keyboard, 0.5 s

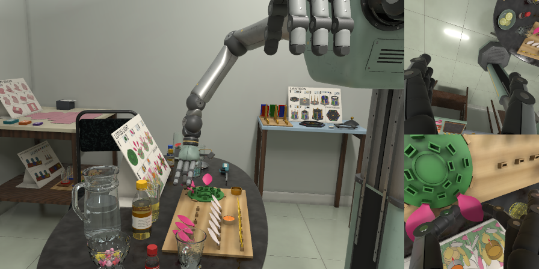R -41 469 1219, -5 93 -36, -16 -36 -92, 37, tips 0 -29 145, 23 93 137, 0 25 146, -23 92 138. L 106 -20 427, 0 100 0, -13 0 99, 126, tips 0 76 145, 23 -74 147, 0 -74 147, -23 -74 147. Base. Camera 530, 1 22 98, 100 -3 0

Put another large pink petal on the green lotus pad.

R> f6 s1 x15
